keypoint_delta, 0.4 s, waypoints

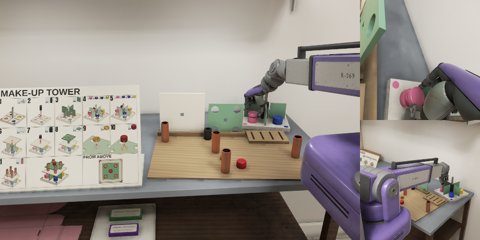R 300 474 1184, 14 98 13, -68 0 73, 13, tips 14 26 122, 14 76 123, 7 32 70, -8 29 64, -17 31 57. Base. Camera 538, 0 39 92, 100 1 0

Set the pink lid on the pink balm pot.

R498505499492500509509500491t501518494i502482497m500500500r500500499l500500501 B500500500
